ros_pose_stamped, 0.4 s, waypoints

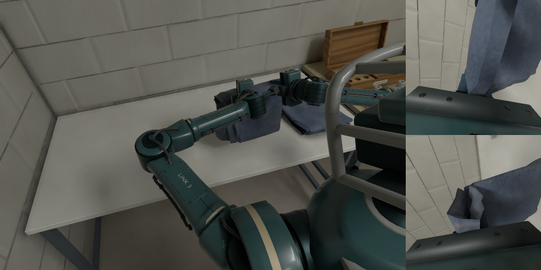R 607 -85 1181, 92 13 -37, -36 -5 -93, 13. L 610 46 1176, 91 -14 -38, -38 4 -92, 15. Base. Camera -105 321 1673, 73 -13 -67, -24 -97 -7
right_pose: {position: {x: 0.6073, y: -0.0849, z: 1.1812}, orientation: {x: -0.625, y: 0.541, z: -0.369, w: 0.424}}
right_gripper: {position: 0.0129}
left_pose: {position: {x: 0.6098, y: 0.0455, z: 1.1761}, orientation: {x: -0.549, y: 0.624, z: -0.425, w: 0.358}}
left_gripper: {position: 0.0153}
base: {forward: 0.0000, left: 0.0000, turn_left: 0.000}

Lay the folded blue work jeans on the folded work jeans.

right_pose: {position: {x: 0.6068, y: -0.0855, z: 1.1820}, orientation: {x: -0.623, y: 0.540, z: -0.371, w: 0.428}}
right_gripper: {position: 0.0068}
left_pose: {position: {x: 0.6093, y: 0.0458, z: 1.1767}, orientation: {x: -0.549, y: 0.623, z: -0.426, w: 0.358}}
left_gripper: {position: 0.0081}
base: {forward: 0.0043, left: -0.0686, turn_left: 0.000}
